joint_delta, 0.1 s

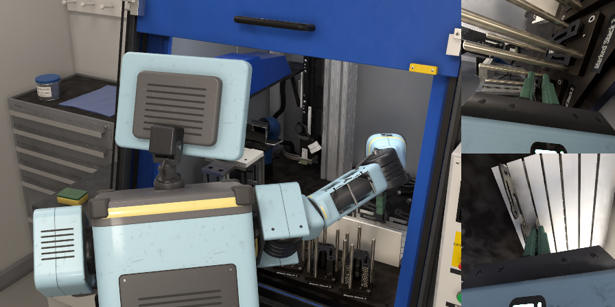R joints -33 115 31 61 -67 76 -64, 469 -660 71, -3 -3 -100, -75 66 0, 2. L joints 68 2 -83 112 -12 -65 -24, 409 -201 67, 69 -67 -29, -27 13 -95, 16. Torso joints 445. Base. Camera -1259 38 1083, 91 -12 -41, -14 -99 -2

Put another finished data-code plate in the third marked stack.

R567509494497494559497498 L495487496520495468493499 B500500500
